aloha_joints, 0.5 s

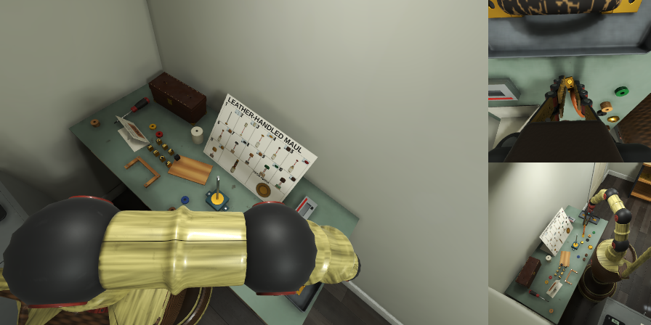R joints 77 30 50 64 20 55 28, 229 -498 27, 20 36 -91, -87 49 0, 18. Torso joints 238. Base. Camera 54 -276 886, 50 0 -87, 20 -97 12
[1.337, 0.528, 0.879, 1.124, 0.348, 0.958, 0.488, 0.14, 0.238, 0.000, 0.000, 0.000]

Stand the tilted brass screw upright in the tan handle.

[1.337, 0.528, 0.879, 1.124, 0.347, 0.959, 0.489, 0.06, 0.238, 0.000, 0.000, 0.000]
